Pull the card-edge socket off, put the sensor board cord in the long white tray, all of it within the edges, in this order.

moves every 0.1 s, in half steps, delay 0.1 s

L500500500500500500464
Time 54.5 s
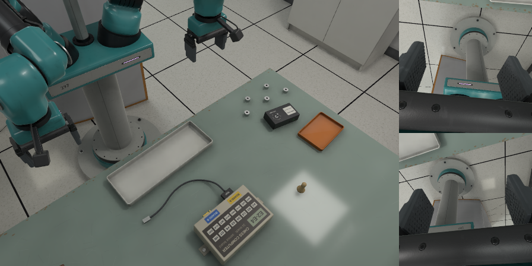C552 R421638342500600499419500442094 L510632425500600499419500442094

L501504494
L502510485498500499500
L504522468497498498500
L507534448497498498500
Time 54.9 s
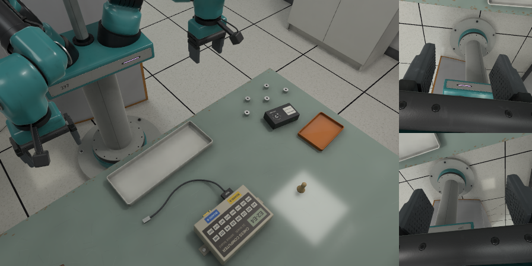C552 R421638342501600499419500442094 L510633423501600498419500441066

L508544433496498495500
L510550423494498494500
L510556418494498494500
L511556416491498495500
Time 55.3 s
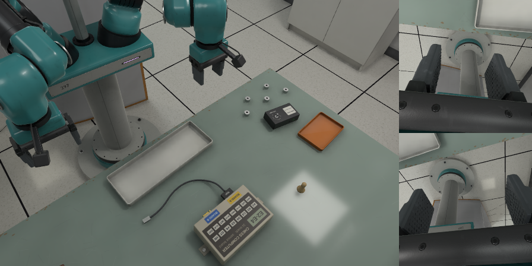C552 R421638342500600499419500442094 L512643407504600495420500440058

L511556416491498495500
L512556415492498493500
L510556414492498493500
L510556414491498495500
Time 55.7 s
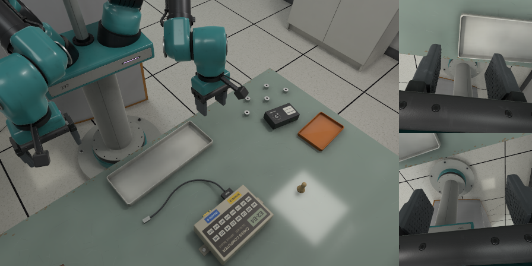C552 R421638342500600499419500442094 L515655389508599490421500439058

L512556415491498495500
L511554416492498493500
L510554414492498493500
L509554415491498495500
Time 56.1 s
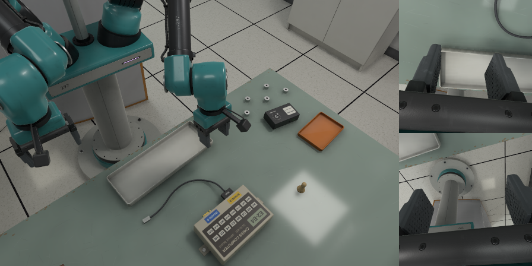C552 R421638342500600499419500442094 L517668371512598486422500437058

L511554421493498496500
L510546430494498494500
L508534445
L503524463495500497500
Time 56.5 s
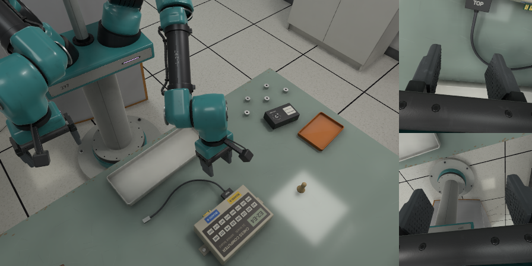C552 R421638342500600499419500442094 L519678354515597482423500436058

L502512480
hold
hold
hold
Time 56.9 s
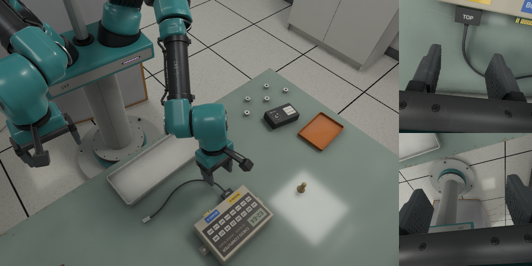C552 R421638342501600499419500442094 L520681351516597480423500436058

hold
L506510494500500500492
L511524488
L518540480
L521548475500498500500
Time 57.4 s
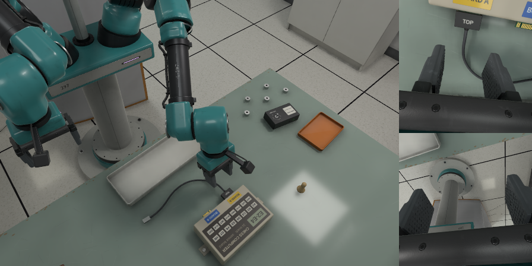C552 R421638342501600499419500442094 L521683349516597480423500436050

L519548479
L513540485
L509532489
L507526492
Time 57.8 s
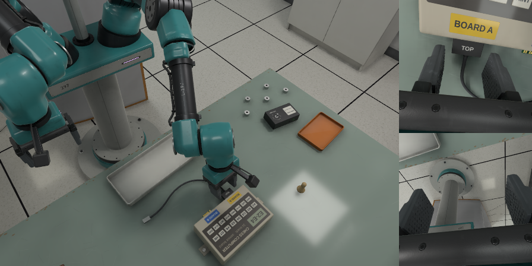C552 R421638342500600499419500442094 L525693345516597480424500435050

L504514498
hold
hold
L498500499500500500460
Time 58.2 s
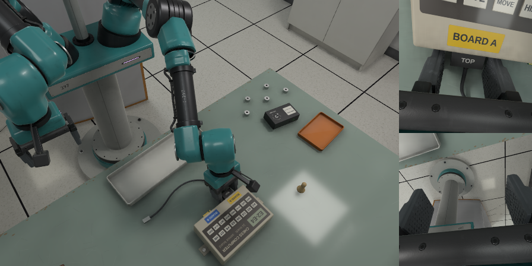C552 R421638342501600499419500442094 L526696344516597480424500435050

L500500500500500500460
L500500500500500500460
L500500500500500500462
hold
